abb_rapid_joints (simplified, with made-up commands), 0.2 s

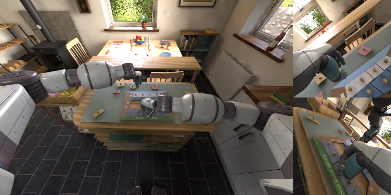R joints 70 44 -87 124 28 -60 54, 536 1 49, 6 3 -100, 81 59 7, 19, tips 21 40 152, 34 78 154, 9 81 154. L joints 88 38 -93 98 41 -59 67, 773 72 105, 6 -2 -100, -99 14 -6, 26, tips 22 -34 153, 33 -81 154, 9 -81 154. Torso joints 546. Base. Head 0 49. Camera 136 1 663, 66 0 -75, 0 -100 0
T_ROB_R: MoveAbsJ [70.2,44.2,-87.3,124.1,27.6,-59.6,53.9], v10, fine, tool0;
T_ROB_R: g_MoveTo 18.9;
T_ROB_R: Set_thumb [21.4,40.1,151.8];
T_ROB_R: Set_index [33.7,77.9,153.8];
T_ROB_R: Set_middle [8.7,80.9,154.4];
T_ROB_L: MoveAbsJ [88.5,37.9,-93.4,97.9,40.6,-58.5,67.1], v10, fine, tool0;
T_ROB_L: g_MoveTo 26.2;
T_ROB_L: Set_thumb [21.6,-34.5,153.5];
T_ROB_L: Set_index [33.4,-81.0,154.3];
T_ROB_L: Set_middle [8.9,-81.2,154.2];
Set_torso [546.2];
Set_base [0.0,0.0,0.0];
Set_head [0.1,48.7];

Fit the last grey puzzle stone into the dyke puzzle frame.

T_ROB_R: MoveAbsJ [70.5,44.4,-87.1,124.7,28.0,-60.1,53.8], v30, fine, tool0;
T_ROB_R: g_MoveTo 32.4;
T_ROB_R: Set_thumb [21.4,28.1,153.8];
T_ROB_R: Set_index [33.2,81.7,154.3];
T_ROB_R: Set_middle [8.6,81.9,154.4];
T_ROB_L: MoveAbsJ [88.3,35.1,-93.1,95.9,39.9,-60.1,68.2], v150, fine, tool0;
T_ROB_L: g_MoveTo 26.3;
T_ROB_L: Set_thumb [21.4,-34.5,153.5];
T_ROB_L: Set_index [33.7,-81.9,154.8];
T_ROB_L: Set_middle [9.0,-81.9,154.8];
Set_base [0.0,-0.1,0.0];
Set_head [0.1,48.6];
